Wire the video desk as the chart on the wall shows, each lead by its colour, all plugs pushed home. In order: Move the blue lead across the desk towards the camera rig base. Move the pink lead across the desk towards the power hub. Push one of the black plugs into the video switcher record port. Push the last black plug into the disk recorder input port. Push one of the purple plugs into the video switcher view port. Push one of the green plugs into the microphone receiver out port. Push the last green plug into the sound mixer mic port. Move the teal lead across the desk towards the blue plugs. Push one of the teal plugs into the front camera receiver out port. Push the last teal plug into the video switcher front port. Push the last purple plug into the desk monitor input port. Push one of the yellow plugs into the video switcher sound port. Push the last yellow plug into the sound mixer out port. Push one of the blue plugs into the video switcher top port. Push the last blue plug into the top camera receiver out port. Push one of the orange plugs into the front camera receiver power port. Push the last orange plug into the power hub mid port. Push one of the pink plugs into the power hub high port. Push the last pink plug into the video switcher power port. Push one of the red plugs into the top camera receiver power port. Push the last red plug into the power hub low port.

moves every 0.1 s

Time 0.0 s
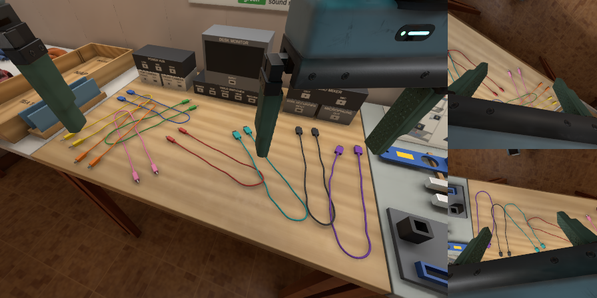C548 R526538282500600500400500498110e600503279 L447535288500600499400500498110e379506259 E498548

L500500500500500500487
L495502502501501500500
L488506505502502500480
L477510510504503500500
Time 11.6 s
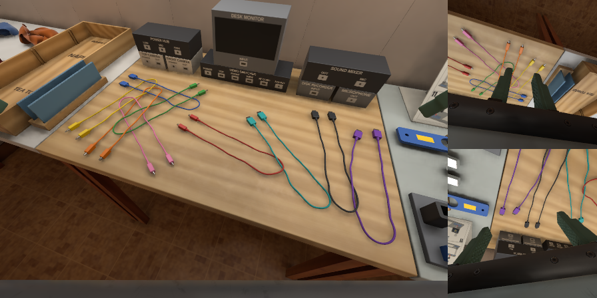C553 R598554311493596525403500475110e642531239 L404554313506597525404500527033e358529240 E500553

B516532483
B516534482
B517535481
B517536480
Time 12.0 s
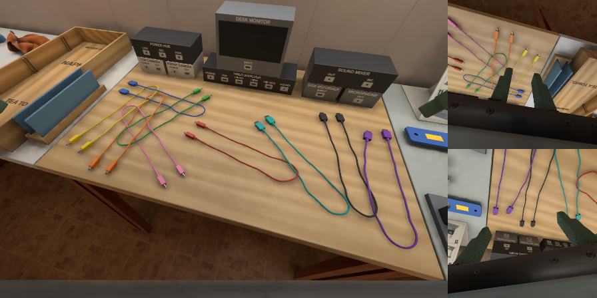C553 R598554311493596525403500475110e642531239 L404554313507597525404500527033e358529240 E500553

B518537480
B518538480
B518538480
B519539479
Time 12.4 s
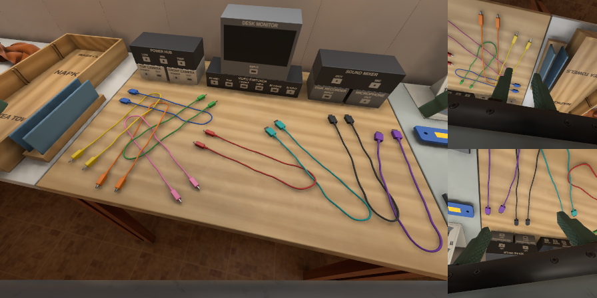C553 R598554311493596525403500475110e642531239 L404554313507597525404500527033e358529240 E500553

B519539479
B519538479
B518538480
B517537480
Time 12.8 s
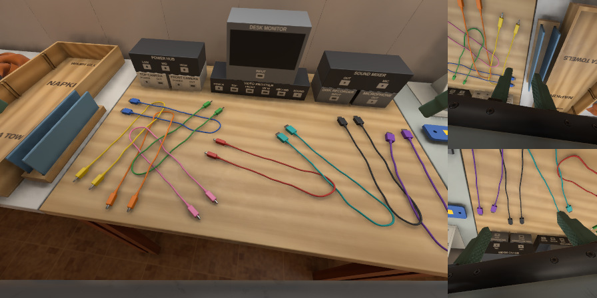C553 R598554311493597525403500475110e642531239 L404554313507597525404500527033e358529240 E500553

B517536481
B517535481
B516534482
B516533483
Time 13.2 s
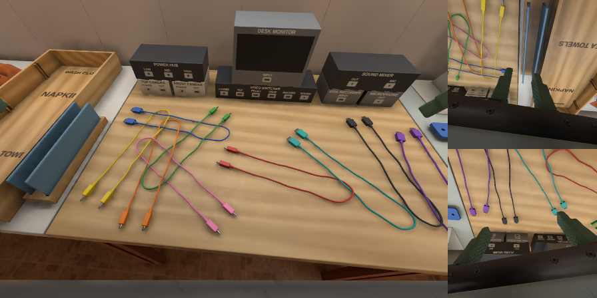C553 R598554311493597525403500475110e642531239 L404554313507597525404500527033e358529240 E500553

B515531484
B513528485
B512525486
B511523487
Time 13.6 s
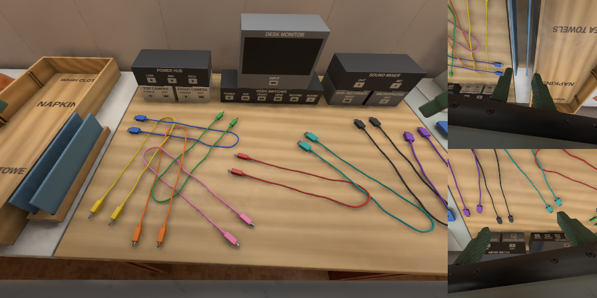C553 R598554311493597525403500475110e642531239 L404554313507597525404500527033e358529240 E500553

B510521489
B508518491
B507515492
B506512493
